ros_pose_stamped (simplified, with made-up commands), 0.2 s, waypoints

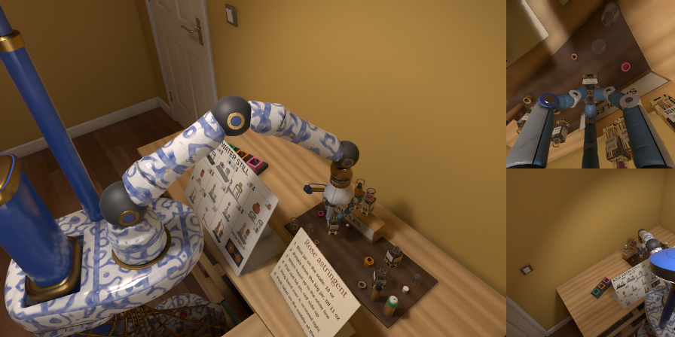R 638 -26 113, 0 0 -100, 77 63 0, 15, tips 0 -15 146, 13 7 146, -15 8 146. Base. Camera 217 -645 978, 19 71 -68, 96 -29 -4
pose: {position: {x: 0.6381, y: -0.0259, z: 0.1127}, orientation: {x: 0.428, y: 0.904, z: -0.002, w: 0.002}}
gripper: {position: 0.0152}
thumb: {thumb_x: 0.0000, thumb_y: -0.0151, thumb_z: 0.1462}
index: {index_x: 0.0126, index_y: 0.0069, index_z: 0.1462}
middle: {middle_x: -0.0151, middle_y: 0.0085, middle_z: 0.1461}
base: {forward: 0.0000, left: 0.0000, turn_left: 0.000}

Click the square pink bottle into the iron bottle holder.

pose: {position: {x: 0.6211, y: 0.0211, z: 0.1327}, orientation: {x: 0.372, y: 0.928, z: -0.001, w: 0.002}}
gripper: {position: 0.0004}
thumb: {thumb_x: 0.0000, thumb_y: -0.0036, thumb_z: 0.1407}
index: {index_x: -0.0024, index_y: -0.0006, index_z: 0.1377}
middle: {middle_x: -0.0001, middle_y: 0.0000, middle_z: 0.1376}
